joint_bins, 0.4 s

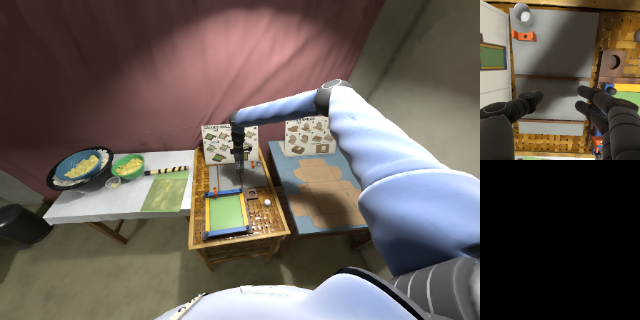R joints 88 22 -117 80 -63 3 -30, 848 -117 136, 0 0 -100, -100 2 0, 59, tips 0 -41 176, 15 40 178, -15 40 178. Torso joints 872. Base. Camera 139 -18 935, 69 -11 -72, -16 -99 0

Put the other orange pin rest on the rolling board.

130 132 118 97 134 146 96 99 128 128 128 128 128 128 128 128 128 128 128 128 128
